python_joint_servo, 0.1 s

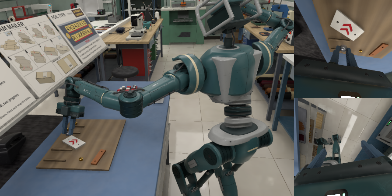R joints 148 67 -107 112 -54 115 -130, 312 -310 322, 0 0 -100, 0 -100 0, 110. L joints 102 113 -96 85 60 -99 -74, 158 746 89, -24 33 -91, -70 -71 -7, 21. Torso joints 321. Base. Camera -787 800 646, 82 -38 -43, -44 -90 -5
right.servo_j([2.589, 1.162, -1.869, 1.957, -0.937, 2.004, -2.262])
right.gripper.move(0.110)
left.servo_j([1.788, 1.964, -1.670, 1.489, 1.056, -1.723, -1.290])
left.gripper.move(0.021)
torso.move(0.321)
base.move(0.000, 0.000, 0.000)

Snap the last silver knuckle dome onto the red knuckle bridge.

right.servo_j([2.589, 1.162, -1.868, 1.957, -0.936, 2.004, -2.263])
left.servo_j([1.775, 1.898, -1.692, 1.638, 1.120, -1.812, -1.068])
left.gripper.move(0.010)
